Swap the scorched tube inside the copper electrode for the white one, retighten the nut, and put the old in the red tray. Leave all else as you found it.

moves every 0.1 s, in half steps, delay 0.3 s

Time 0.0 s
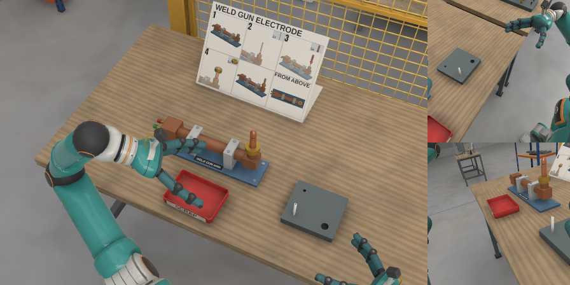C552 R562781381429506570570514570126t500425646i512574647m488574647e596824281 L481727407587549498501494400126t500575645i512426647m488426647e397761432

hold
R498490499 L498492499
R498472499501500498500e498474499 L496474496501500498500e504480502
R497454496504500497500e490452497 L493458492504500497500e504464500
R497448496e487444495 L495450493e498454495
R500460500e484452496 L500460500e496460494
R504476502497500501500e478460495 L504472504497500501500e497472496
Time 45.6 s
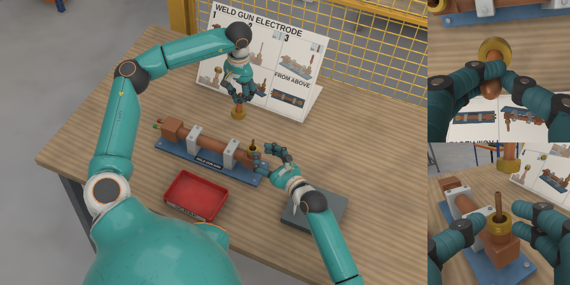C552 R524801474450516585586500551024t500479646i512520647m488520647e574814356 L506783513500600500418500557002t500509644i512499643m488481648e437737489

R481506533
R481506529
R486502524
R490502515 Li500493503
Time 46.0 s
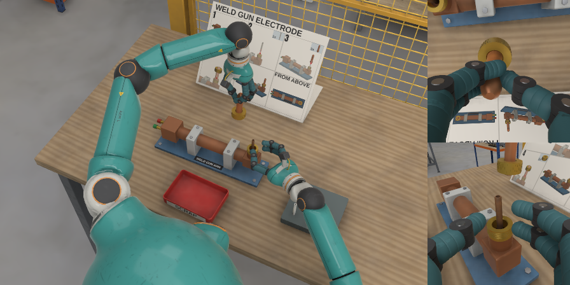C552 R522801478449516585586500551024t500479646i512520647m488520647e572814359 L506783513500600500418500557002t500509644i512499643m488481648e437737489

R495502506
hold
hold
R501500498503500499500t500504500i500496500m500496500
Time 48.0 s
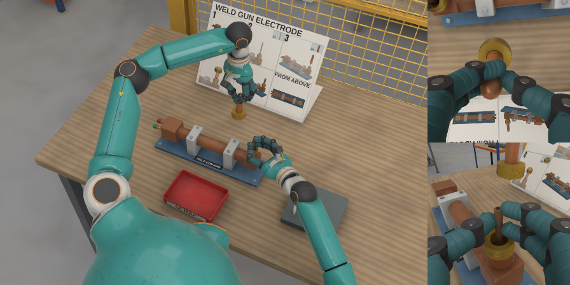C552 R518802483450515585586499551003t500490645i512510646m488509646e569814364 L506783513500600500418500557002t500509644i512498643m488481648e437737489

R500456500
R504452497
R526462484
R550474472
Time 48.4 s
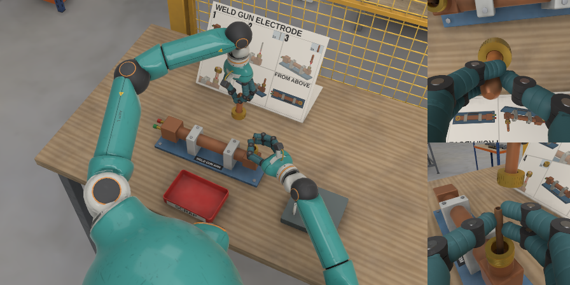C552 R518797483449515585586499551003t500490645i512510646m488510646e569813365 L506783513500600500418500557002t500509644i512498643m488481648e437737489

R569498461
R579520455
R580538453
R576550456
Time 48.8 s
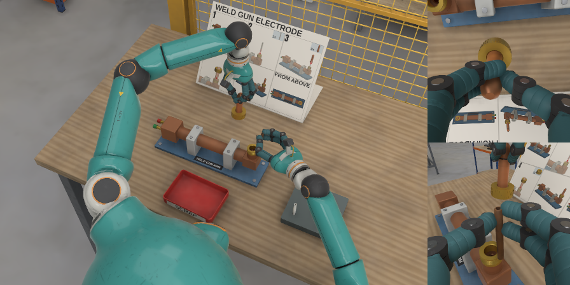C552 R526790479450515585586499551003t500490645i512510646m488510646e574809363 L506783513500600500418500557002t500509644i512498643m488481648e437737489

R573556456
R571556457
R561554464
R547550472
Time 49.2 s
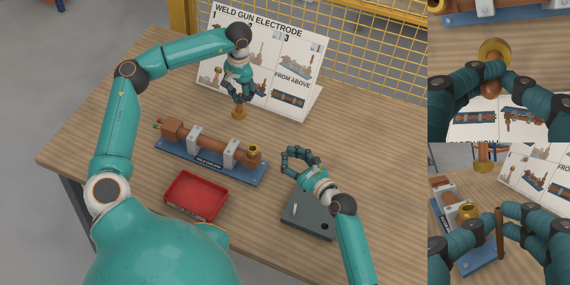C552 R546801468450515585586499551003t500490645i512510646m488510646e578812346 L506783513500600500418500557002t500509644i512498643m488481648e437737489

R526546484
R509540496
R500524500
hold
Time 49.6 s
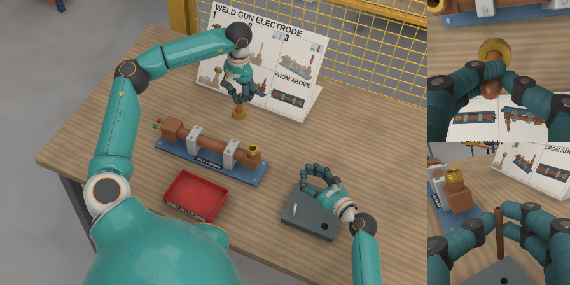C552 R556811462450515585586499551003t500490645i512510646m488510646e576816340 L506783513500600500418500557002t500509644i512498643m488481648e437737489

R500500500
hold
R501500498498500499500
R502504496
R504506496498500499500
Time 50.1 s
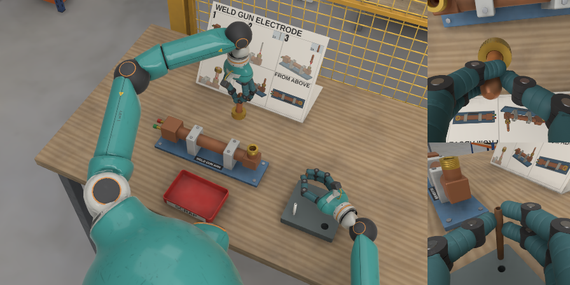C552 R557815462450515585586499551003t500490645i512510646m488510646e573819339 L506783513500600500418500557002t500509644i512498643m488481648e437737489

R505508494496500500500
R503508495
R499510497 Lt500486493
R500512500
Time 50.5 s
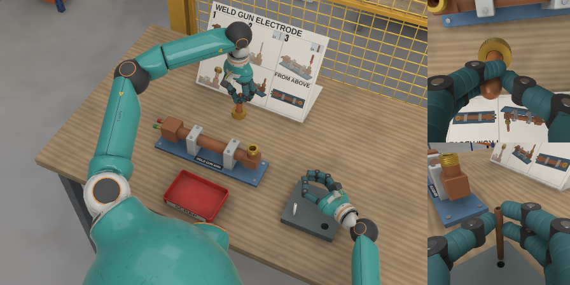C552 R557816461450516585586500551003t500490645i512510646m488510646e574819339 L506783513500600500418500557002t500509644i512498643m488481648e437737489

R500510500
R500510500
R500510500
R500510500
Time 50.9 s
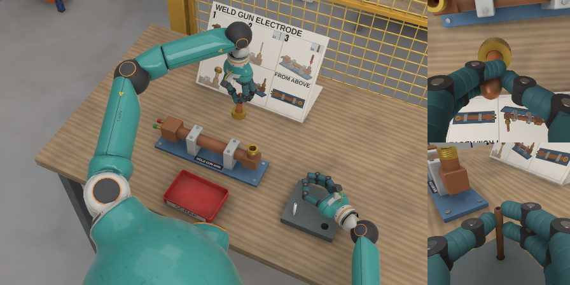C552 R558819461450517585586500551003t500490645i512510646m488510646e573819338 L506783513500600500418500557002t500509644i512498643m488481648e437737489

R500510500
R500512500
R501512498
R499508497
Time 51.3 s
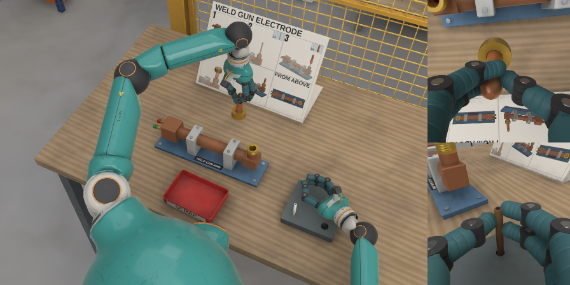C552 R558821461450517585586500551003t500490645i512510646m488510646e572820338 L506783513500600500418500557002t500509644i512498643m488481648e437737489

hold
hold
R500500500t500509496i500493497m500492496
Rt500504499i500497499m500497499
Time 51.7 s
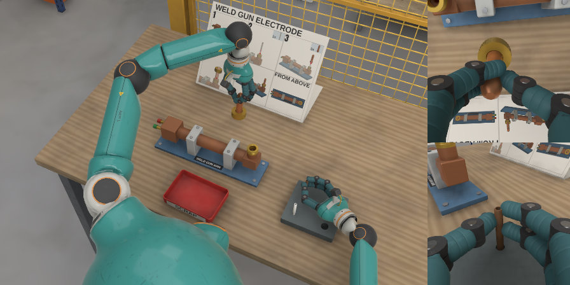C552 R558823461450517585586500551003t500490645i512510646m488510646e571821338 L506783513500600500418500557002t500509644i512498643m488481648e437737489

Rt500499500i500501500m500501500
Rt500498500i500502500m500502500
Rt500497500i500503500m500503500
Rt500496500i500504500m500504500
Rt500492500i500508500m500508500
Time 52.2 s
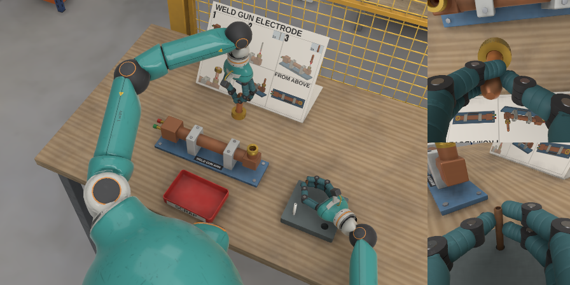C552 R558823461450517585586500551005t500488646i512511646m488511647e571821338 L506783513500600500418500557002t500509644i512498643m488481648e437737489

hold
hold
hold
Rt500499500
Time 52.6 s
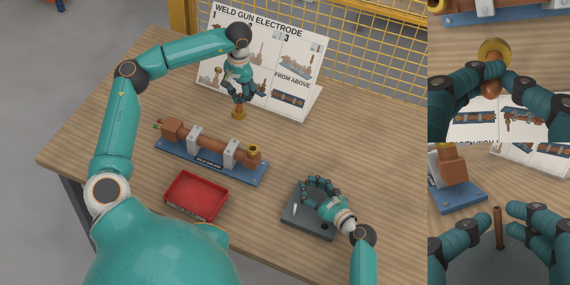C552 R558823461450517585586500551016t500483645i512516646m488516646e571821338 L506783513500600500418500557002t500509644i512498643m488481648e437737489

hold
R501500498
R507496486
R515492470
R517486457
R513478448
